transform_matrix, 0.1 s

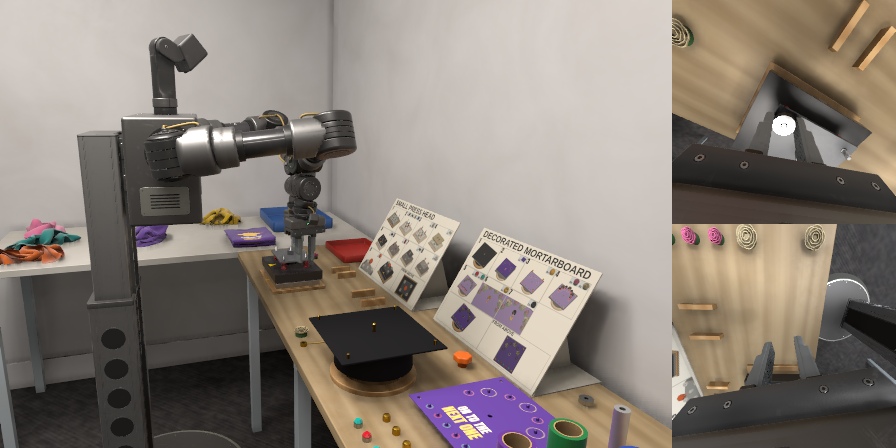R 417 -88 167, 0 0 -100, -95 -31 0, 29. L 456 242 113, 0 0 -100, 37 -93 0, 29. Base. Camera 131 -1496 611, 25 94 -23, 97 -26 1
right matrix: 0.313 -0.950 0.002 0.417 -0.950 -0.313 0.002 -0.088 -0.002 -0.003 -1.000 0.167; gripper: 0.029
left matrix: 0.929 0.369 0.000 0.456 0.369 -0.929 -0.001 0.242 -0.001 0.001 -1.000 0.113; gripper: 0.029
base: 0.000 0.000 0.000

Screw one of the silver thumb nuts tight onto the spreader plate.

right matrix: 0.313 -0.950 0.001 0.418 -0.950 -0.313 0.002 -0.089 -0.002 -0.001 -1.000 0.167
left matrix: 0.989 -0.145 -0.001 0.456 -0.145 -0.989 -0.001 0.243 -0.001 0.001 -1.000 0.112; gripper: 0.020
